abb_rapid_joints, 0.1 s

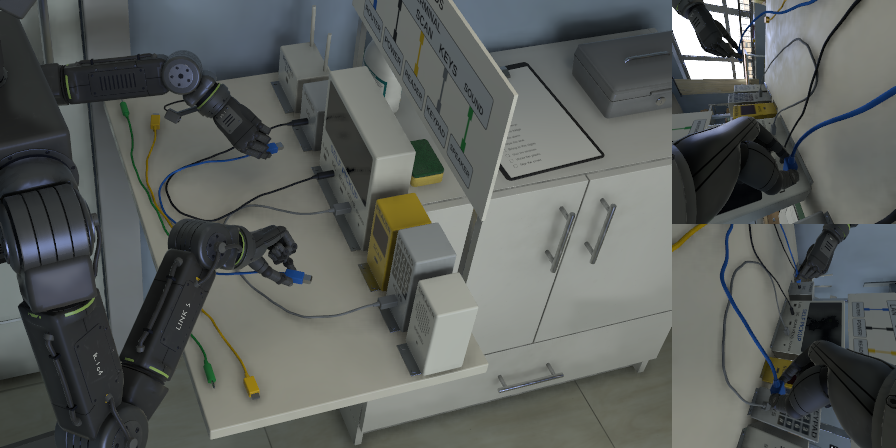R joints -1 22 -33 131 -9 -68 -27, 444 -118 964, 57 -42 -71, 59 81 0, 5, tips 13 26 104, 13 51 105, 5 38 53, -9 35 47, -18 35 43. L joints 9 34 -16 101 64 -49 -94, 537 202 919, 71 2 -71, -2 100 1, 6, tips 13 -26 104, 13 -51 106, 6 -38 52, -9 -35 47, -18 -35 43. Torso joints 826. Base. Camera -84 -1143 2263, 35 60 -72, 90 -42 9
T_ROB_R: MoveAbsJ [-1.1,22.4,-32.6,130.9,-9.0,-68.2,-27.0], vmax, fine, tool0;
T_ROB_R: g_MoveTo 5.4;
T_ROB_R: Set_thumb [12.6,26.2,104.2];
T_ROB_R: Set_index [13.1,50.8,105.0];
T_ROB_R: Set_middle [5.4,37.7,52.9];
T_ROB_R: Set_ring [-8.8,35.3,47.1];
T_ROB_R: Set_little [-18.3,35.2,43.0];
T_ROB_L: MoveAbsJ [8.9,34.3,-16.1,100.8,63.6,-49.3,-93.8], vmax, fine, tool0;
T_ROB_L: g_MoveTo 5.7;
T_ROB_L: Set_thumb [12.6,-26.1,104.3];
T_ROB_L: Set_index [13.1,-50.6,105.7];
T_ROB_L: Set_middle [5.6,-38.1,52.3];
T_ROB_L: Set_ring [-8.7,-35.3,47.4];
T_ROB_L: Set_little [-18.1,-34.9,43.0];
Set_torso [825.7];
Set_base [0.0,0.0,0.0];

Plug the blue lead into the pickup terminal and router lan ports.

T_ROB_R: MoveAbsJ [2.8,24.1,-32.3,129.3,-2.4,-67.1,-29.9], vmax, fine, tool0;
T_ROB_R: g_MoveTo 0.0;
T_ROB_R: Set_thumb [13.8,38.8,100.3];
T_ROB_R: Set_index [14.8,39.8,101.1];
T_ROB_R: Set_ring [-9.0,35.5,46.9];
T_ROB_R: Set_little [-18.0,35.2,42.9];
T_ROB_L: MoveAbsJ [14.6,31.7,-20.3,91.8,71.4,-50.6,-105.5], vmax, fine, tool0;
T_ROB_L: g_MoveTo 0.0;
T_ROB_L: Set_thumb [13.8,-38.1,100.4];
T_ROB_L: Set_index [15.0,-38.1,101.6];
T_ROB_L: Set_middle [5.6,-38.1,52.2];
T_ROB_L: Set_ring [-8.8,-35.5,47.2];
T_ROB_L: Set_little [-17.6,-34.2,43.5];
Set_base [0.1,0.0,0.0];
